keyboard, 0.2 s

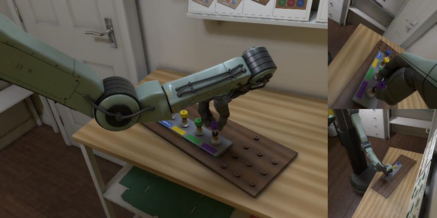R 90 562 711, -1 100 0, -62 0 78, 18, tips 19 37 148, 31 74 150, 8 75 149, -13 52 67. Base. Camera 1473, -7 57 82, 99 12 0

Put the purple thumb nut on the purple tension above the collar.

> f8 x14
